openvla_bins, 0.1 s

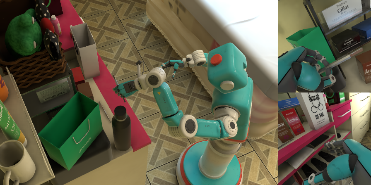R 127 -93 1594, -61 79 -9, -75 -54 38, 63, tips 10 -8 81, 14 69 82, 3 70 83, -8 70 80, -19 69 68. L -76 -11 1239, -44 17 88, 83 -30 47, 1, tips 11 -21 72, 13 -35 73, 4 -29 45, -7 -27 40, -14 -27 36. Camera 2095, 1 -54 -84

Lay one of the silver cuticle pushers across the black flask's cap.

128 128 128 128 128 128 255 128 128 128 128 128 128 128 128 128 128 128 128 128 128 128 128 140 122 125 133 126 0 128 128 128 128 128 128 128 128 128 128 128 128 128 128 128
